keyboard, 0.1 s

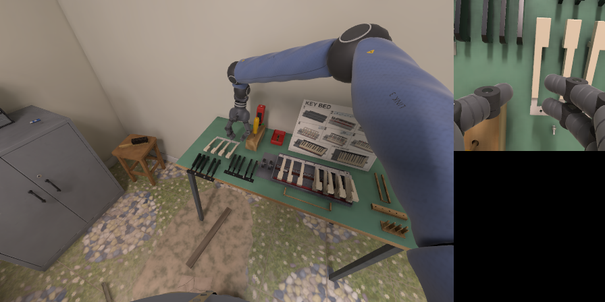R 56 599 749, -5 99 -12, -91 0 41, 34, tips 0 -31 176, 15 26 177, -15 26 177. Base. Camera 703, 0 69 73, 100 1 0

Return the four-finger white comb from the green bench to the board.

> a17 f3 w10 x3 thumb 0 1 0 index 0 1 0 middle 0 1 0
